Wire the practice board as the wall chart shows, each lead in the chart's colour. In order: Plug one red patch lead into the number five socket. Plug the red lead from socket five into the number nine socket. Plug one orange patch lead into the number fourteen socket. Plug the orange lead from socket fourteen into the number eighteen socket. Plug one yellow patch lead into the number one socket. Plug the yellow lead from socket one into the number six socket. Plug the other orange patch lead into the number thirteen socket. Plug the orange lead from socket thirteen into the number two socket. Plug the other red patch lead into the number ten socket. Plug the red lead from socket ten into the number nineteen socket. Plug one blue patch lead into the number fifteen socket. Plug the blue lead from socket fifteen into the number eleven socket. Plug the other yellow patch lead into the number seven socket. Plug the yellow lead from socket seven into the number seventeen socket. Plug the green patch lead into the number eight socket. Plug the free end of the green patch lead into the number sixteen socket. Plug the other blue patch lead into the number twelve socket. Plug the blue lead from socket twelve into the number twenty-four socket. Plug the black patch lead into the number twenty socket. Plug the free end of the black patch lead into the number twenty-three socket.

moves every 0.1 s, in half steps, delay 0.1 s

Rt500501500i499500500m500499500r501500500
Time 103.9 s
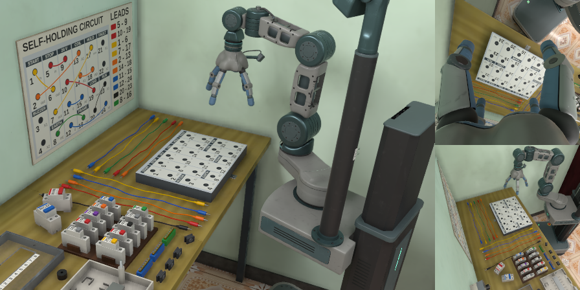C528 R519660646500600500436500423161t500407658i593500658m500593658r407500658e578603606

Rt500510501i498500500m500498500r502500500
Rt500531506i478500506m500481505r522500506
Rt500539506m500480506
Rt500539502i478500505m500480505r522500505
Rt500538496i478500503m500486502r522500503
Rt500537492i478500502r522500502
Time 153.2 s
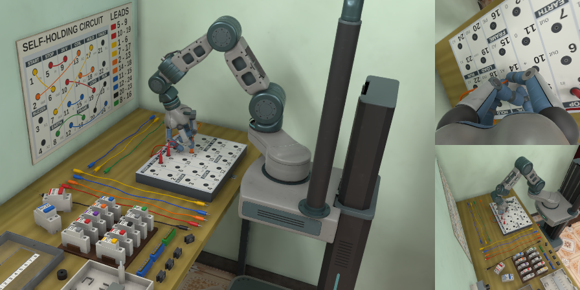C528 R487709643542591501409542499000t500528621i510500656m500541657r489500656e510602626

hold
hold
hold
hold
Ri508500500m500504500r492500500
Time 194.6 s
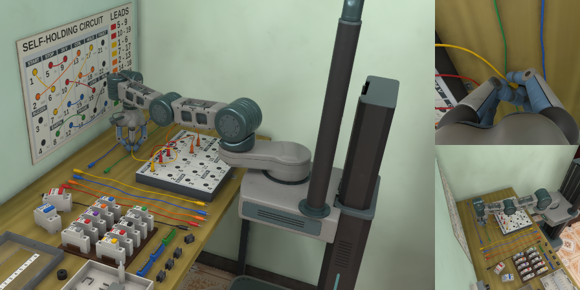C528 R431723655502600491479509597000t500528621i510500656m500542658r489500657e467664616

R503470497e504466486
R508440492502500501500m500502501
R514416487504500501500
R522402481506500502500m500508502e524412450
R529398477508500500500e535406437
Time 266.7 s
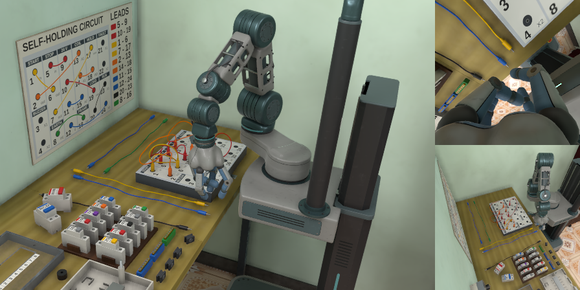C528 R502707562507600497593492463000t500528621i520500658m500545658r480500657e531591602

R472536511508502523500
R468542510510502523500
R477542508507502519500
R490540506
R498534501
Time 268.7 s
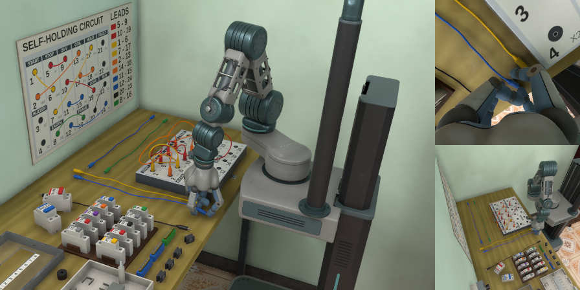C528 R496723564492600503592508462000t500528621i520500658m500545658r480500657e524596590

R498500501m500502500
Rm500502498
Rm500501497
Rm500501497
R500500500m500499498
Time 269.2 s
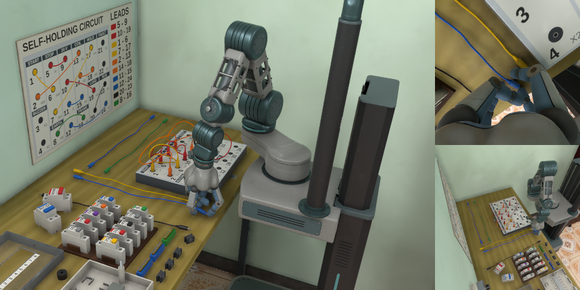C528 R495723564492600504592509462000t500528621i520500658m500546657r480500657e524596589

Ri492500500m500497500r508500500
Ri488500497m500493501r512500497
Ri487500496m500492503r513500496
Ri486500495m500492503r513500495
Ri485500493m500492503r514500494
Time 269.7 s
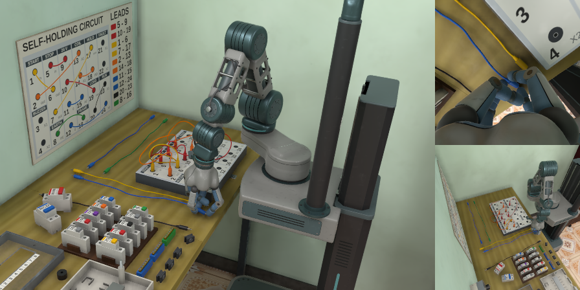C528 R495723564491600504592510462000t500528621i512500656m500542658r489500656e524596589

Ri485500492m500491501r515500493
Rm500491499
Rm500493497
Rm500499497
Rm500504497
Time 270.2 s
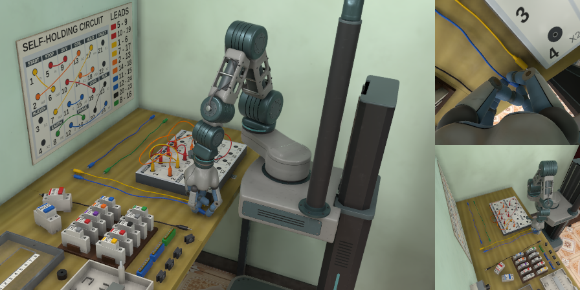C528 R495723564492600503592509462000t500528621i510500657m500541660r490500657e524596590

hold
Rm500498499
Rm500496500
R500498500m500493500
R502484501m500492500
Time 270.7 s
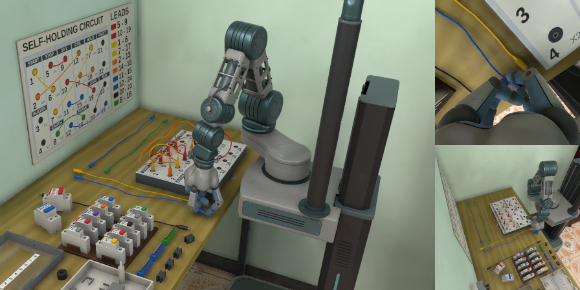C528 R495723564491600504592509462000t500528621i510500657m500542657r490500657e524596590

R502464501500504500500m500492500
R504432499498512499500
R509408498499520498500
R515392498499528498500
R521390497499534496500
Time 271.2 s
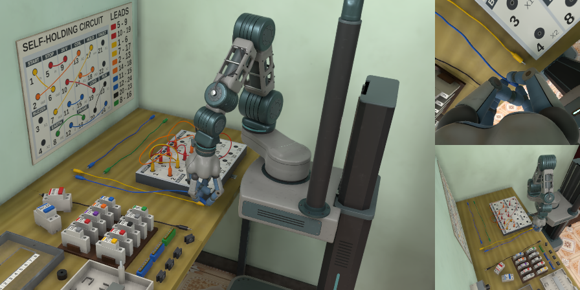C528 R497707564492600503588508452000t500528621i510500657m500539659r490500657e535590603

R535404499499538496500
R546428506501538496500
R546458529501538498500
R537482555499538498500e558500546
R518496588497536495500
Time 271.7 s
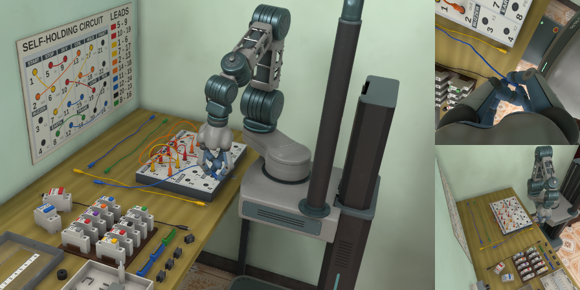C528 R507688568495600504567506426000t500528621i510500657m500539659r490500657e548588618

R502500610497536497500
R489500619499538498500
R488500623499538498500e566500501
R488500623499536498500e554498483
R490500624500536500500e536498483
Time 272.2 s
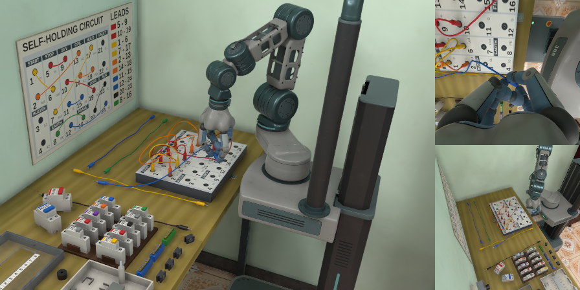C528 R507688598499600502538502408000t500528621i510500657m500539659r490500657e566588622

R488500623500538500500
R487502621500538500500
R489508611500534500500
R490514599500530500500
R492516570500524500500
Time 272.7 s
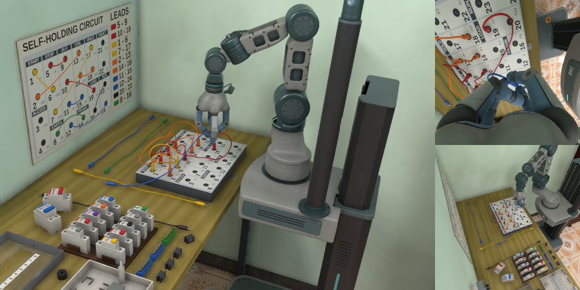C528 R504689629500600500506500400000t500528621i510500657m500539659r490500657e565588621

R493516542500516500500
R495510517502508501500
R498504506
hold
hold
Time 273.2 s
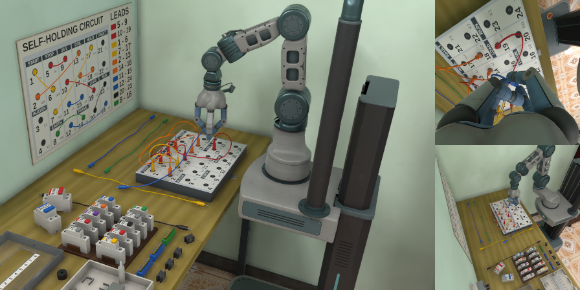C528 R503692637500600500496500400000t500528621i510500657m500539659r490500657e562589622

hold
R499500502516500500500
R500500508535500499500
R499502510552500497500
R500504515563500496500
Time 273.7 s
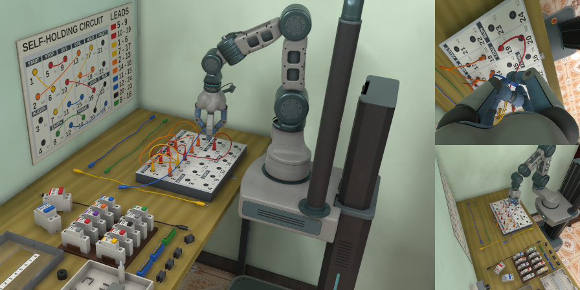C528 R503692639501599516496516401000t500528621i510500657m500539659r490500657e561588620

R500506516567500497500e432508467
R500510516563500498500e416516449
R501532513544500499500e423524446
R497556510523498500500e437526456
R500562506
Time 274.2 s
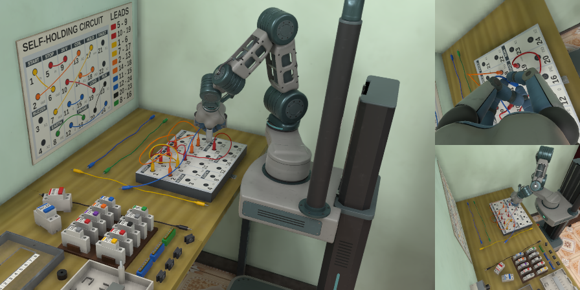C528 R503697644503580560497560420000t500528621i510500657m500539659r490500657e543593610

R501550502
R500538500
R501528498m500507499
R501516498m500508498
R499508496m500508497
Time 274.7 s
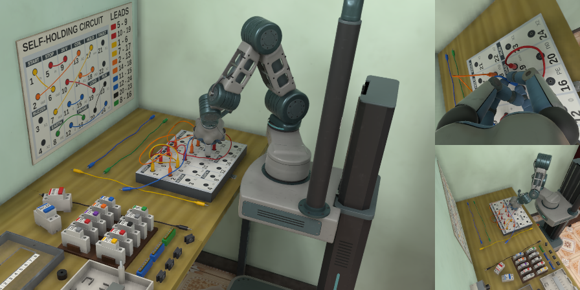C528 R503708644503578562497562422000t500528621i510500657m500539658r490500657e536597606

R500504494m500504499
R501504490m500499501
R501502490
R498500491
R498498493504500501500
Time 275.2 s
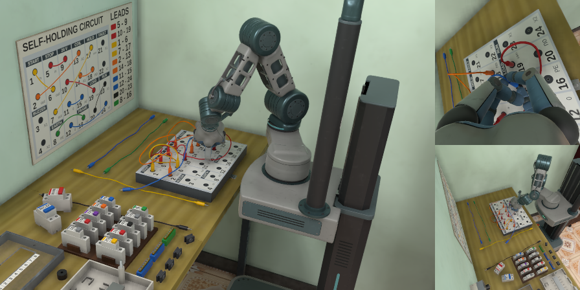C528 R503709642502579562497562421000t500528621i510500657m500542657r490500657e535597605

R500498492508500500500
R500498485515500498500
R498496483517500498500
R499498481515500500500
R501498482
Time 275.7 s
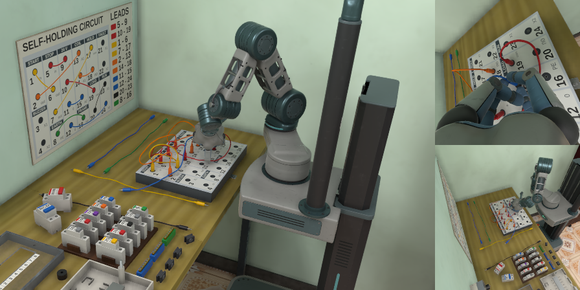C528 R503707639503572570497570428000t500528621i510500657m500542657r490500657e531600598

R500500484496500499500
R499500487485500500500
R499500496471502501500
R501502504458502501500
R500504506458500501500
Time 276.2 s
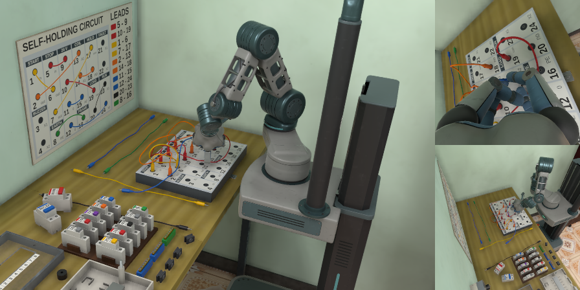C528 R503707636503580560497560420000t500528621i510500656m500542657r490500657e538595606

R500506506465498501500
R499510502479500501500
R499516502491500502500
R500518500
R500514500
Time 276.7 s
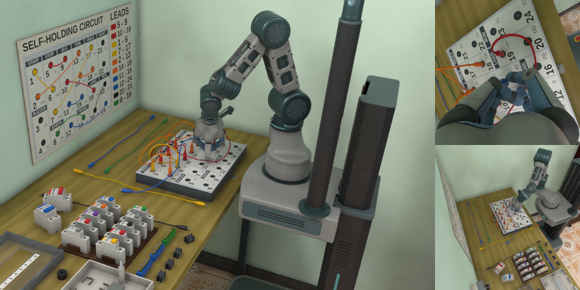C528 R503710636501591542496542409000t500528621i510500656m500542657r490500657e543593613

R501512498m500499500
hold
hold
R500504500
R500496500
R500496500
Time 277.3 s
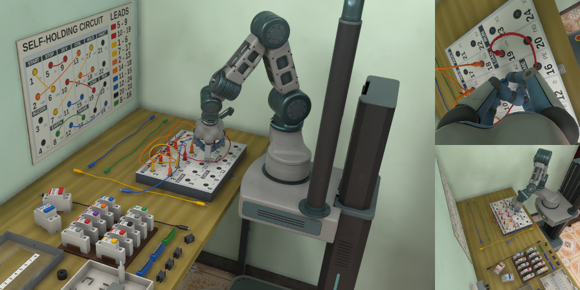C528 R503710636501591542496542409000t500528621i510500656m500541657r490500657e543593613

hold
hold
Ri508500500m500504500r492500500
hold
Ri508500500r492500500
Ri509500500r492500500
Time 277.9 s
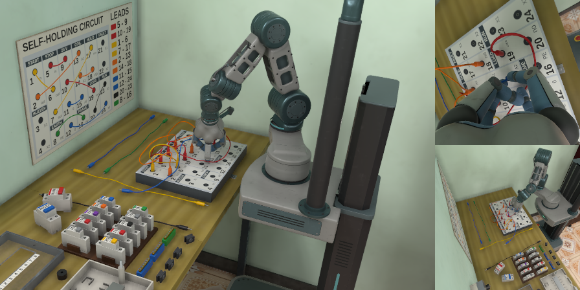C528 R503709636501591542496542409000t500528621i515500656m500544657r485500656e543593613

Ri505500501r495500501
Ri502500501r497500501
Rr500500501
Ri499500501
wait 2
R500482500494500500500
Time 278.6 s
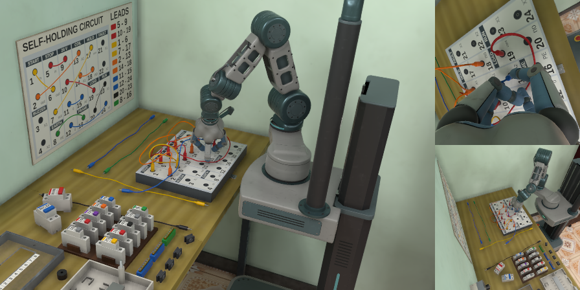C528 R503709636501591542496542409000t500528621i520500657m500545657r480500657e543593613

R499460502485502500500
R498434501475506502500
R492414500465510501500
R474412489460524504500
R452426477461538506500
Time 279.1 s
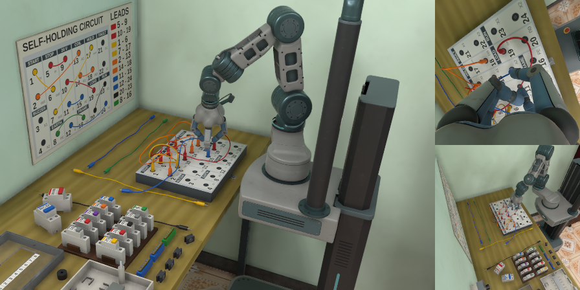C528 R502694635502598522490522403000t500528621i520500657m500545657r480500657e559589620

R428454460469548506500
R413478446478556506500
R403494437486560505500
R398500432493560502500
R397502429498560501500e407524486
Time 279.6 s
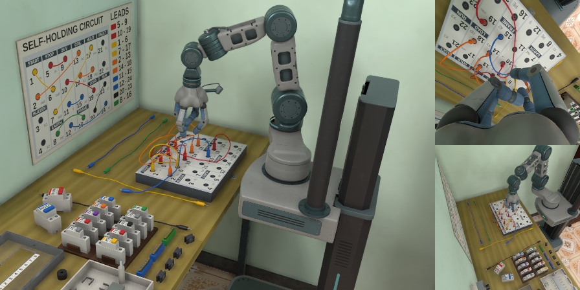C528 R481685622501600500445501416000t500528621i520500657m500545657r480500657e544591620

R397500429499560502500e408528480
R400500432499560502500e405528475
R398502432499560502500e406528471
R398506432499560502500
R403512435499560502500
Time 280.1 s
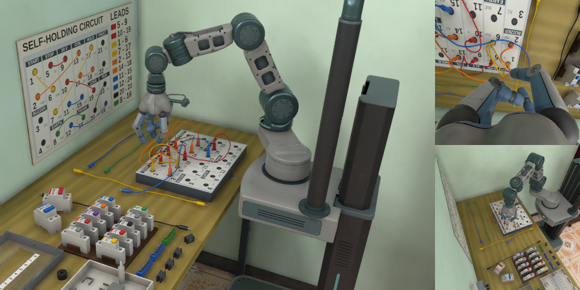C528 R453685604501600500409501457000t500528621i520500657m500545657r480500657e518599613

R414534442499560502500
R425556449500558500500
R440574459499550502500
R456582470501542502500
R474568483501528502500
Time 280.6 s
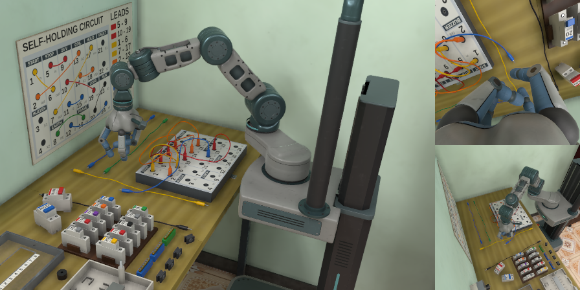C528 R433698590501600500400501507000t500528621i520500657m500545657r480500657e497609604

R487548493499516502500
R496524499
hold
hold
hold
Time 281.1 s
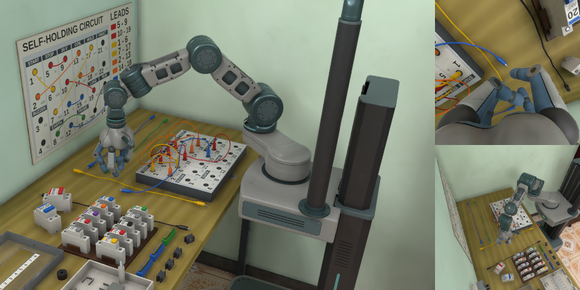C528 R431707588500600500401500517000t500528621i520500657m500545657r480500657e494612603

hold
R515510498499498496500
R530520496498496491500
R543532495499494487500e506510502
R547538496499492487500e504512501
R534540497498494491500e498516501
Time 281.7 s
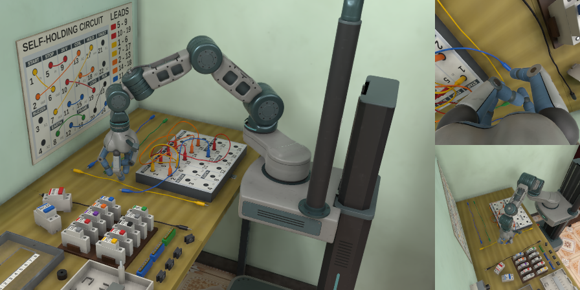C528 R437712587507600499401507514000t500528621i520500657m500545657r480500657e495614604

R517538498
R504536499499500498500
R502532501
R498524499
R500516500
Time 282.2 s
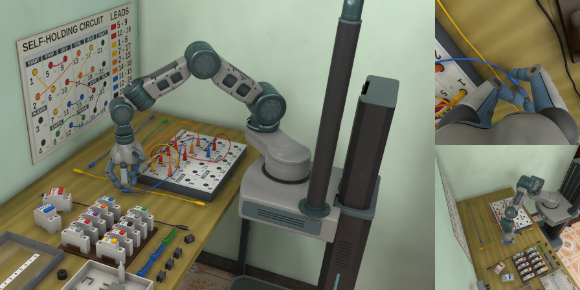C528 R441721587510599499401510512000t500528621i520500657m500545657r480500657e493618603

R500510500
R500508500
hold
Rm500501501
R502502501m500502501
